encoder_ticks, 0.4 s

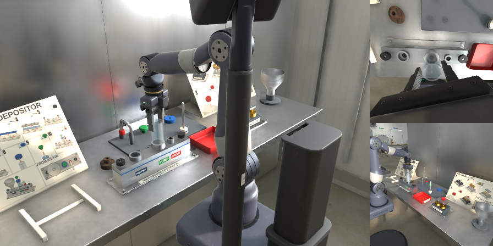R joints -5 10 94 0 76 166, 412 28 1082, 0 0 -100, 33 -94 0, 52. Torso joints 497. Base. Camera -495 692 1647, 67 -59 -45, -67 -74 -2
1996,2164,3115,2046,2915,3931,52,497,0,0,2048

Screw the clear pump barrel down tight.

1996,2163,3116,2045,2915,3554,52,497,0,0,2048
